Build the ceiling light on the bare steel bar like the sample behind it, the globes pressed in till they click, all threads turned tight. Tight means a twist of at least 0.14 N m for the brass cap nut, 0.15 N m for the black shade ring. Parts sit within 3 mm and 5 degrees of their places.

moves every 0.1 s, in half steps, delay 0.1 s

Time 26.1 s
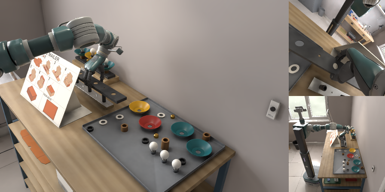C531 R445653541500600500427500432051t515514624i523580625m507580625r490542556l478541551e445574488

B553503500
B549503500
B546502500
B541502500
B536502500
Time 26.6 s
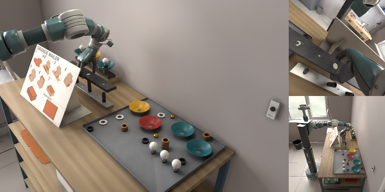C531 R434653561500600500427500432051t515514624i523580625m507580625r490542556l478541551e435573506

B530502500
B524501499
B518500500
B512500500
hold
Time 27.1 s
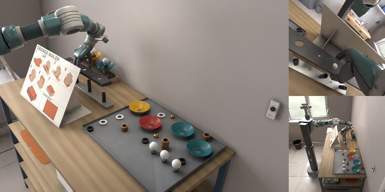C531 R427653574500600500427500432051t515514624i523580625m507580625r490542556l478541551e427573520

hold
hold
hold
hold
R497498500
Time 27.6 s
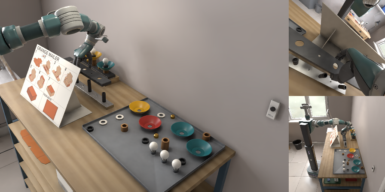C531 R427653573500600500427500432051t515514624i523580625m507580625r490542556l478541551e427573520

hold
hold
hold
R496504496
R493510496
R490514496
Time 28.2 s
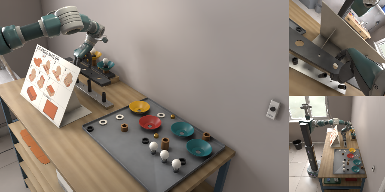C531 R427654574500600500427500432051t515514624i523580625m507580625r490542556l478541551e427574521

R491512494
R494506494
hold
R497498497
hold
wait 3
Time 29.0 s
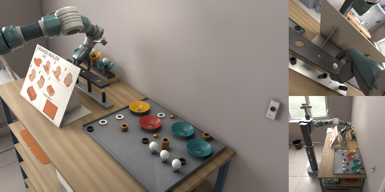C531 R425656573500600500427500432051t515514624i523580625m507580625r490542556l478541551e427574521

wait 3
Ri499482497m498480494r500501499l500501500
hold
hold
R504506501500502503500
R510518507
R521538515504502504500
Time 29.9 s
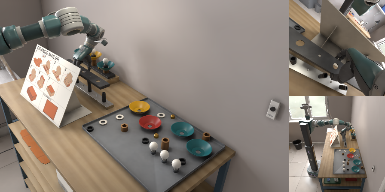C531 R426657574499600500426500432051t515514624i524580625m505580625r490543556l478542551e427575521

R527550521507502504500
R523552517
R511544508504500501500
R501530501
R497516497
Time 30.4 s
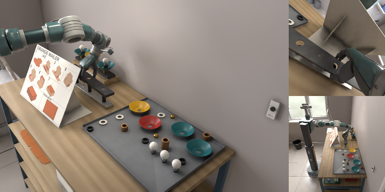C531 R431669578496600504426500433051t515514624i524580625m505580625r490543556l478542551e426585527

R494508497500500500500
R494506497
R497506497
R500508497t501536490
hold
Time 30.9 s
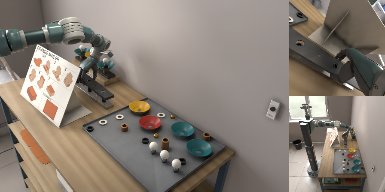C531 R431673578496600504426500433051t515514624i524580625m505580625r490543556l478542551e426587528

hold
hold
hold
hold
R497502497500498500500
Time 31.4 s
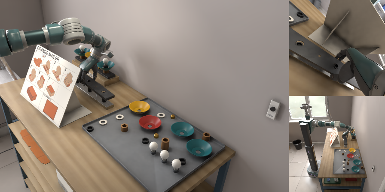C531 R431673578496600504426500433051t514514624i524580625m505580625r490543556l478542551e425587528

R497508497
R497510497500498500500
R499508496
R499504496
R499500496500502500500
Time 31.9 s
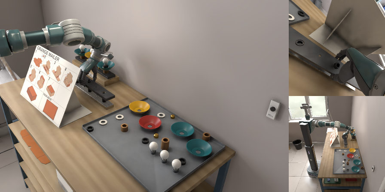C531 R431675578496600504427500432051t514514624i524580625m505580625r490543556l478542551e425589529

R497498497500504500500
R497498497500504500500
R499502499499504499500
R499504499496502496500
R499506499494500494500
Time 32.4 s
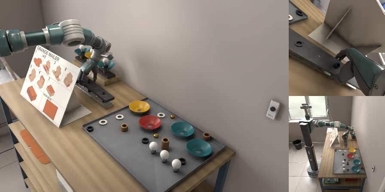C531 R431676579497600503425499434051t514514624i524580625m505580625r490543556l478542551e425589529

R499504499497500494500
R497500497499498496500
R496498496499496499500
R496498496500496500500
hold
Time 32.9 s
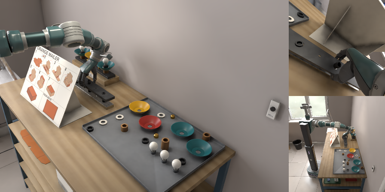C531 R431677579500600500426500433051t514514624i524580625m505580625r490543556l478542551e425591530

R499498496
R499500496
R499500496500502500500
hold
R499496499500500500500t504536490m501480494
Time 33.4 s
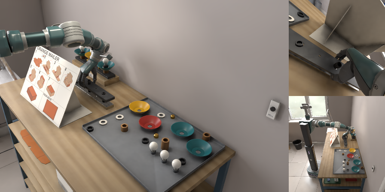C531 R431678578500600500426500433051t514514624i524580625m505580625r490543556l478542551e425591530

hold
R497498497
hold
R499508496
R499518496
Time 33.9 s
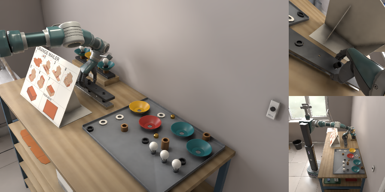C531 R431678579500600500426500433051t515514624i524580625m507580625r490543556l478542551e425592530

R499532496
R499538496
R499536496
R499526496
R497520497
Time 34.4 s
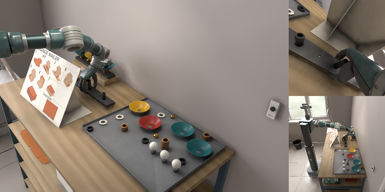C531 R431687578500600500426500433051t515514624i524580625m507580625r490543556l478542551e423597532

R497514497
R497508497
hold
R499500496
hold
Rt502528494i499486498m499485496
Rt501510499i500495500m500495499
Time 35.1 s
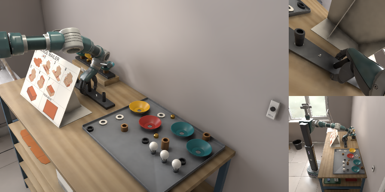C531 R431690578500600500426500433052t515514624i524580625m507580625r490543556l478542551e423600533

Rt500499500i500501500m500501500
R499498499t500499500m500501500
Rt500499500i500502500m500502500
Rt500499500i500502500m500502500
R499498496t500494500i500506500m500505500r500499501l500499501
Rt500492500i500508500m500507500r500499502l501497503
R499496496t500495500i500505500m500505500r500498506l500499503
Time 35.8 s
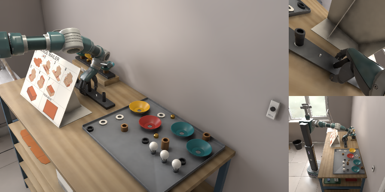C531 R431690579500600500426500433059t515510624i524584625m507584625r490543556l478542551e423600533

R497486497i499500500m499501500r500499504l501498506
R497468497t500501500
R497440497r500500502l501500502
R499416496r500500502l500500502
R500406497
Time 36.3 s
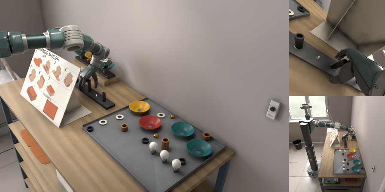C531 R431683579500600500426500433067t515506624i523587625m506588625r490541561l478539557e424595532

R500408497r500500502
R497430497r500500502l501500501
R497456497r500500502l501500501
R499480499r500500502
hold
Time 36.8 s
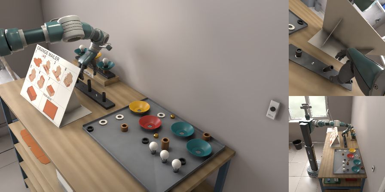C531 R431664578500600500426500433067t515506624i523587625m506588625r490541564l479539559e426584527

hold
hold
R505498489500494500500t500502500i500498500m500497500
R517498477500484500500t500508500i500492500m500492500
R535498458500472500500t500512500i500488500m500488500
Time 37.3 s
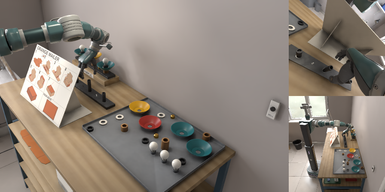C531 R431663578500600500427500432066t515506624i523587625m506587625r490541566l479539559e426583527

R553496443500460500500t500511500i500488500m500488500
R567496428500448500500t500510500i500488500m500488500e504476482
R575496419500442500500t500509500i500495500m500495500
R576496415500440500500t500503500i500495500m500495500
R576496415500438500500t500503500
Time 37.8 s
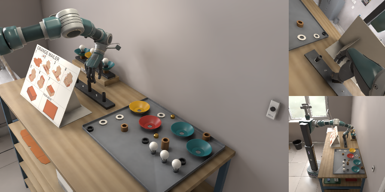C531 R446663563500600500458500409034t515521625i523570626m506571625r490541566l479539559e427576522

R576500418500438500500t500504499i500496499m500497499
R576504418501438499500t501516496i499491498m500492497r500500498l500500498
R576508418501440499500t500503500i500499500m500498500r500500501l500500501
R576510418500440500500t500498501i501503501m500502501l500500501e501476467
R575512419500440500500i501505501
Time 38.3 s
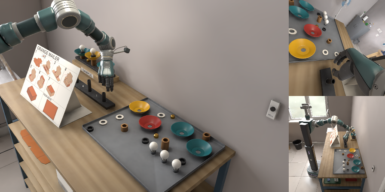C531 R467664542500600500513500401016t516533623i523563624m506564624r490541565l479539558e426563514

R576514421500438500500
R576514421501438499500
R576514421501440499500t500499500
R575516419501440499500e508506466
R578518419500440497500e512516462
